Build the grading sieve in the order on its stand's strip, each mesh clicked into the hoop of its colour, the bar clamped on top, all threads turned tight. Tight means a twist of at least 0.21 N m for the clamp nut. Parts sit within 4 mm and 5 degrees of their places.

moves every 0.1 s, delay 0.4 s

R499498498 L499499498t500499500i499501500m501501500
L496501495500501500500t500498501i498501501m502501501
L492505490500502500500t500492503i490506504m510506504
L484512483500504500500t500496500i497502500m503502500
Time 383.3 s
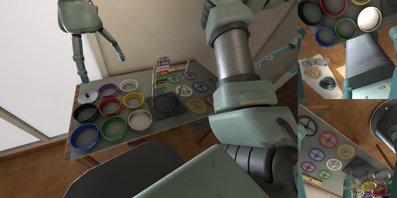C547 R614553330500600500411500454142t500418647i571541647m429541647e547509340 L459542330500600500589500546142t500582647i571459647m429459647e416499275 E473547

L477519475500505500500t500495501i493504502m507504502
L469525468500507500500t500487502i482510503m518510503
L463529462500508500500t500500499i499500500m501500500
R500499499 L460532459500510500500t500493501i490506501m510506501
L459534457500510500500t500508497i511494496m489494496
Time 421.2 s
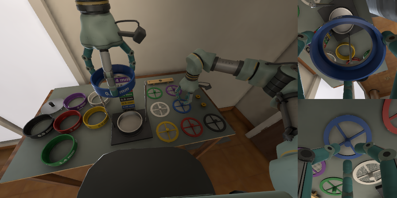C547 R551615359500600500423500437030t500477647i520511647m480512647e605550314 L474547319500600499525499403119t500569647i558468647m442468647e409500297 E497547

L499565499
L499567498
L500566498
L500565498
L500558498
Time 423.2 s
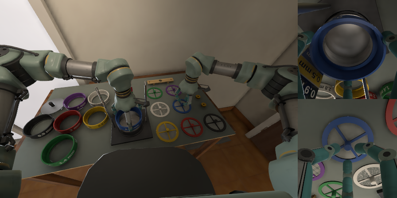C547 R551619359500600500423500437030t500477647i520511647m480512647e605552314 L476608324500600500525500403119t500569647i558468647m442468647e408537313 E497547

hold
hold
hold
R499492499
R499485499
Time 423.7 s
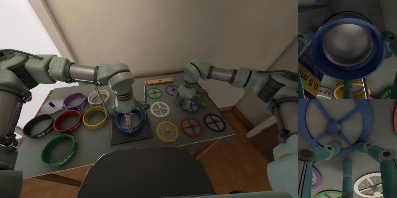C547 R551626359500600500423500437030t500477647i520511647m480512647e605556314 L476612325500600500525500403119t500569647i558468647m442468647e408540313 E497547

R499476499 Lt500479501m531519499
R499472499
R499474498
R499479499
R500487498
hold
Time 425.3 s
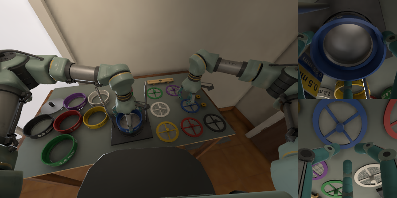C547 R555616359500600500423500437030t500477647i520511647m480512647e607550313 L476612325500600500525500403119t500569647i558468647m441468647e408540313 E497547

R507514499
R503516499
R500516499
R499512499
R499507499
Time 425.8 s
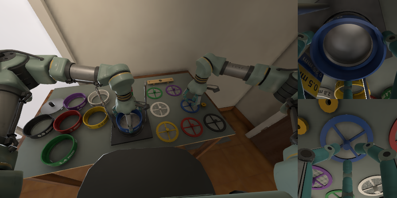C547 R563619359500600500423500437030t500477647i520511647m480512647e612552309 L476612325500600500525500403119t500569647i558468647m441468647e408540313 E497547

hold
hold
hold
hold
Re497491503
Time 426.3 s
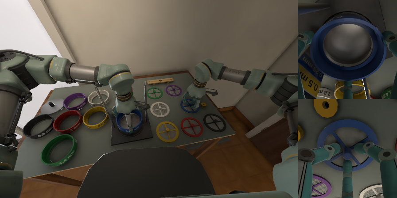C547 R564626359500600500423500437030t500477647i520511647m480512647e612556309 L476612325500600500525500403119t500569647i558468647m441468647e408540313 E497547

Re496484505
R499498499e494479505 Le499501500
Re493477505
Re493480505
Re494485504 Lt499479501i469519499
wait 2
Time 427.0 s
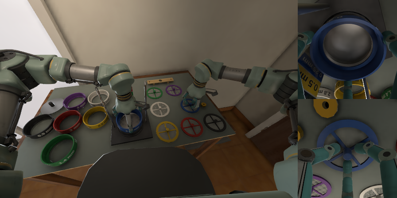C547 R564626359500600500423500437030t500477647i520511647m480512647e611551309 L476612325500600500525500403119t500569647i558468647m441468647e408540313 E497547

hold
hold
R499498499500499500500t500505500i496497500m504497500 L499499498t499485501i479513501m522513501
Lt500496501i494504501m506504501
Rt500505500i495497500m504497500 Lt500501500i501499500m499499500
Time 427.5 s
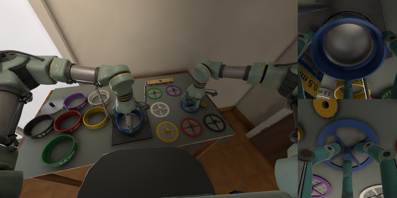C547 R564626359500600500423500437030t500477647i520511647m480512647e610546310 L476613325500600500525500403119t500569647i558468647m441468647e408540313 E497547

Rt500505500i495498500m505498500 L499499499t500502500i502499500m498499500
Rt500505500i495498500m505498500 Lt500503500i502498500m497498500
Rt500505500i495497500m505498500 Lt500504500i503498500m497498500
Rt500505500i497498500m505497500 Lt500505500i505496500m495496500
Rt500504498i494496497m505497497 L500498499t500503500i505496500
Rt500512493i484491490m515491490 L500493499m498497500
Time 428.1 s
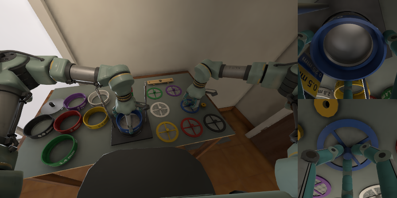C547 R564626359500600500423500436018t500483647i515508647m485509647e610546310 L476613324500600500525500403124t500572647i560467647m439467647e408540313 E497547

R500498498t500519488i476486482m523487483 L500485499
R500491498t500515492i481489487m518489488 L499476499i500499500
R500481498 L499468498
R498467498 L499461498
R496455498500499500500 L499454498
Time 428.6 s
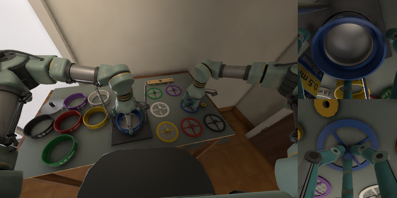C547 R564626359500600500423500436011t500487646i512507647m489507646e610546310 L476612325500600500525500403138t500577647i567462647m434462647e408540313 E497547

R491445496500497500500 L499449499
R485439493500494500500 L499446499e501471491
R476438490500491500500e487463500 L499445499
R469439487500488500500 L499444499
R462443485500485499500 L499444498
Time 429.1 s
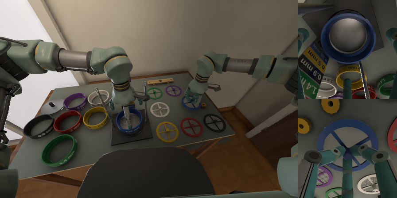C547 R563617359500600500423500436010t500488646i511507646m489507646e611541309 L476599324500600500525500403138t500577647i566462647m434462647e407531311 E497547

R457447482500483499500 L499444498
R453450481500481500500 L498448499
R452452480500481500500 L496452500
R451453480499481500500 L492459500
R451453480500481500500 L488465501
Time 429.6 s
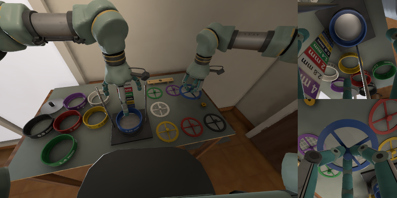C547 R552590355500600500435500424010t500488646i511507646m489507646e606525308 L476573325500600500525500403138t500577647i566462647m434462647e408517307 E497547

R451453480500480500500 L481473502
R451453479500480500500 L476479503
R450454479500480500500 L469486505
R449456478500480500500 L463492506
R446461478500480500500 L456499508
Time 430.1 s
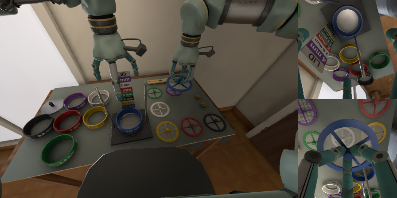C547 R532570347500600500458500409010t500488646i511507646m489507646e594512311 L473555325500600500525500403138t500577647i566462647m434462647e408505300 E497547

R444466477500480500500 L451505508
R441473476500479500500 L449512508
R440480475499479501500 L450518508
R442489475499481501500 L454525508
R447497477500483501500 L458530507
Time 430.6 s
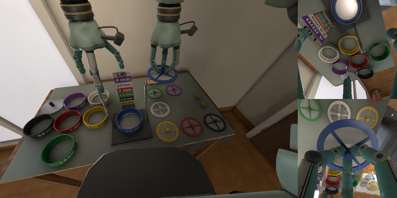C547 R510552338501600500487500401010t500488646i511507646m489507646e576500310 L459551328500600500525500403138t500577647i566462647m434462647e400503294 E497547

R456507481500486500500 L464535506
R466516485500489500500 L469539506
R476526488500492500500 L476544504
R483536492500494501500 L481548503
R490547494 L489551501
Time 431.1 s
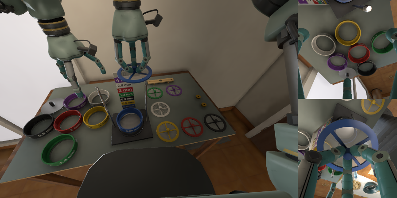C547 R486546329500600500515500401010t500488646i511507646m489507646e556494310 L439561332500600500525500403138t500577647i566462647m434462647e387510287 E497547

R495556497 L494553501
R499563497 L498553500
R501566498 L500553499
R502567498 L501550498
R502565498 L501546498
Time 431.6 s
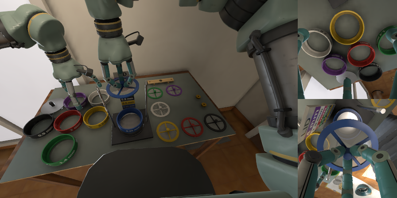C547 R477560325500600500525500403010t500488646i511507646m489507646e547501314 L429581334500600500525500403138t500577647i566462647m434462647e379522285 E497547

R501559498i482488488m518490489 L501540499
R501551499t500515492i481488487m519490488 L501534499
R501538499t500514492i482488488m518490489 L501526499
R501527499m517490489 L501519498
R501515498 L501510499
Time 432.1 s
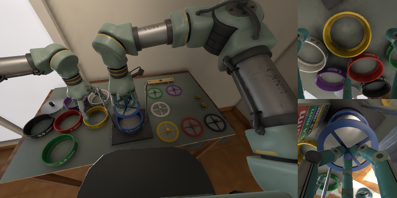C547 R476589324500600500525500403010t500488646i511507646m489507646e546517322 L429603334500600500525500403138t500577647i566462647m434462647e377534287 E497547

hold
L501500499
hold
hold
hold
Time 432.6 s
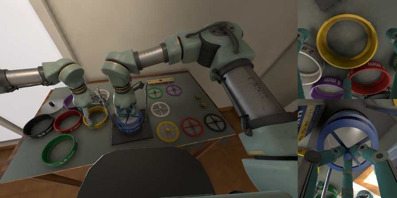C547 R476602324500600500525500403010t500487646i512507646m489507646e545527326 L429613334500600500525500403138t500577647i566462647m434462647e376541289 E497547

R502498499
L502498499
R503498499
hold
L502498499
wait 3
R501503499 L501503499
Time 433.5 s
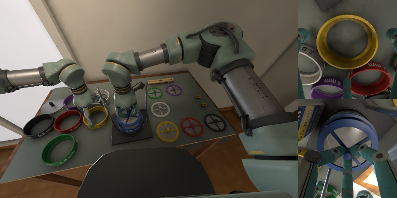C547 R477603324500600500525500403010t500487646i512507646m489507646e545528326 L429613334500600500525500403138t500577647i566462647m434462647e377541289 E497547

R500508498 L501509499
R500513498 L501516499
R500514498 L501519499
R501515499 L500517499
R501514499 L501513498
R501514499 L501507498
R501513499
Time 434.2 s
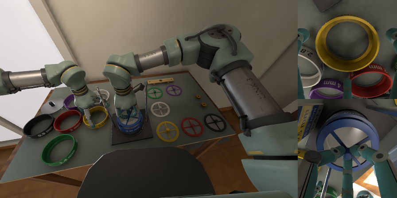C547 R477605324500600500525500403010t500487646i512507646m489507646e545529326 L429616334500600500525500403138t500577647i566462647m434462647e377542289 E497547

R501513499 L501500499
R501512499
R501512499
R501515499t500516491i479488486m519488487
R501516499t500518490i477487484m522487484
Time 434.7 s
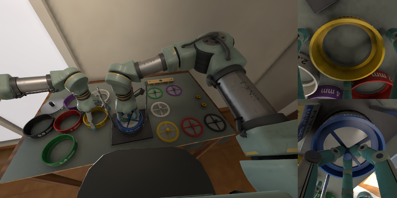C547 R477612324500600500525500403010t500487646i512507646m489507646e544534327 L429621334500600500525500403138t500577647i566462647m434462647e377545290 E497547

R501516499t500520488i475485482m524486482
hold
Rt500519489m524485483
R502510498i475485483
R502505498
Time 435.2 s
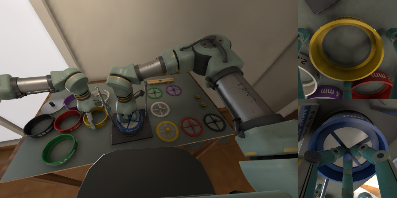C546 R476614325500600501525501403010t500488645i512507645m489507645e544535328 L429621334500600500525500403138t500577647i566462647m434462647e376546291 E497547

R501501498
R501496498
R501495498
R501494498
Rt500517491i477487485m521487486
Rt500514493i482489489m517490489
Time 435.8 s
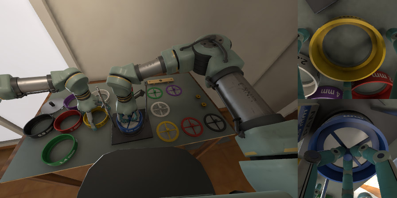C547 R476614325500600500525500403009t500488645i511507645m489507645e544535328 L429622334500600500525500403138t500577647i566462647m434462647e377546290 E497547

R502497499
hold
hold
hold
R501501499
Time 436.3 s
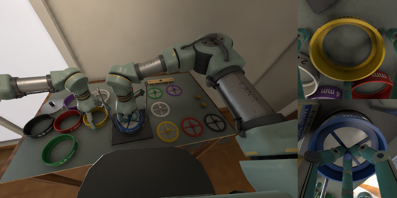C547 R477613324500600500525500403010t500487646i512507646m489507646e544534327 L429621334500600500525500403138t500577647i566462647m434462647e377545290 E497547

R501502499
R501503499
hold
hold
Rt500511495i486492492m513492493 Lt500495500i497502500m503502500
Rt500504499i495497498m505497498 Lt500488500i490506500m510506500
